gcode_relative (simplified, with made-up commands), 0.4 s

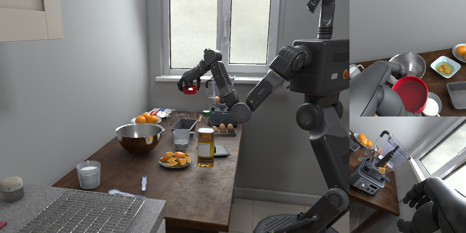R 386 -289 298, 46 4 -89, 81 39 44, 31, tips 15 23 124, 21 70 126, 4 70 125, -13 71 121, -27 72 109. L 433 463 356, 36 -25 -90, -57 -82 0, 67, tips 15 -6 124, 24 -88 125, 6 -87 125, -10 -43 56, -22 -42 51. Base. Camera -845 1487 653, 78 -57 -26, -59 -81 -1

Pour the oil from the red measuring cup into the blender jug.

T1 G91 G1 X0.3 Y-0.3 Z-0.2 A0.0 B0.0 C0.0 S31.1
T2 G91 G1 X47.1 Y-72.8 Z5.6 A-0.1 B0.1 C-7.1 S51.6
